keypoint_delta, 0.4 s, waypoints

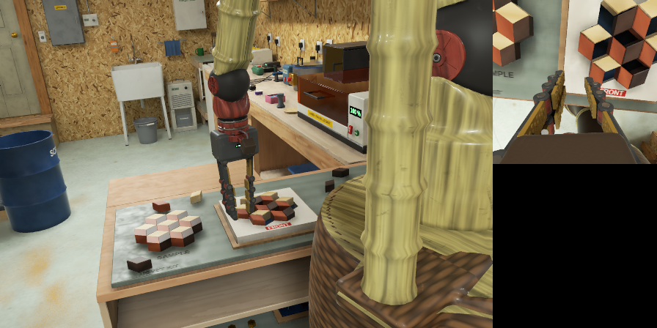R -44 410 824, 0 100 1, 91 0 41, 31. Base. Camera 499, -3 35 94, 100 7 0

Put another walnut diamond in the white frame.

R367499435504500479495500517 B500500500
